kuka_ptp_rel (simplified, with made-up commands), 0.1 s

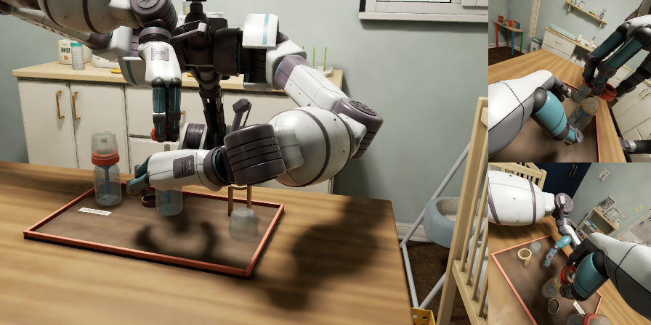R joints 153 31 -102 115 -106 69 -105, 709 52 187, 1 0 -100, 97 26 1, 48, tips 22 22 153, 30 89 154, 6 92 154. L joints 108 31 -63 67 131 -92 -14, 762 69 95, -77 -27 -58, -34 94 0, 88, tips 22 -4 154, 30 -112 154, 6 -112 154. Torso joints 267. Camera 1589 299 436, -94 -10 -33, -11 99 2

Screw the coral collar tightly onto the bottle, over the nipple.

R: GRIP(33.6)
L: PTP_REL {A1 -0.18, A2 0.17, A3 -0.05, A4 0.29, A5 0.00, A6 0.16, A7 -0.06}
L: GRIP(88.1)
